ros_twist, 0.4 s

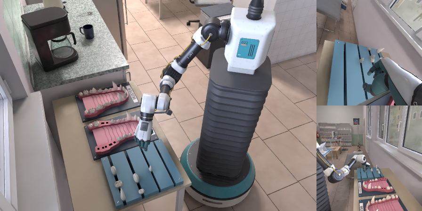R 484 -397 65, 1 1 -100, 100 -1 1, 14, tips 15 27 125, 15 68 125, 7 44 74, -10 40 66, -21 39 60. Base. Camera 1284 -139 1145, -70 -18 -69, -24 97 0

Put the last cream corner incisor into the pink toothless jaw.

twist: {linear: {x: 0.129, y: 0.059, z: -0.003}, angular: {x: 0.00, y: -0.01, z: -1.46}}
gripper: {position: 0.013}
thumb: {thumb_x: 0.000, thumb_y: 0.000, thumb_z: 0.000}
index: {index_x: 0.000, index_y: 0.000, index_z: 0.000}
middle: {middle_x: 0.000, middle_y: 0.000, middle_z: 0.000}
ring: {ring_x: 0.000, ring_y: 0.000, ring_z: 0.000}
little: {little_x: 0.000, little_y: 0.000, little_z: 0.000}
cmd_vel: {linear: {x: 0.000, y: 0.000}, angular: {z: 0.000}}
